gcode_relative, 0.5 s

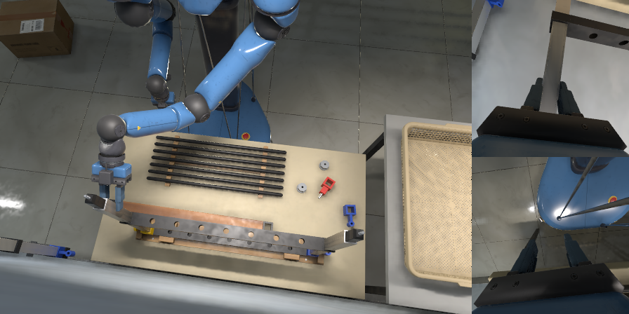R 140 -210 632, -7 0 -100, -8 100 1, 54. L 677 -174 1062, 82 1 -58, -1 100 0, 32. Base. Camera 820 217 2010, -33 -6 -94, -13 99 -2

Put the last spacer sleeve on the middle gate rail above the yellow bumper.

T2 G91 G1 X0.0 Y0.0 Z0.0 A0.0 B0.0 C0.0 S45.5
